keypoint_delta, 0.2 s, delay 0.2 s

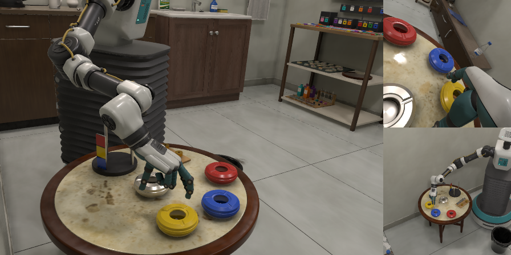R -36 460 709, 3 100 0, 99 -3 -16, 96, tips 15 -12 123, 24 106 124, 6 106 125, -10 40 66, -22 39 59. Base. Camera 1030, 2 38 93, 100 -6 0

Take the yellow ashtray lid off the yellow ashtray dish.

R522496456519500543480500448t500500500i500500500m500501500r500500500l500500500 B500500500
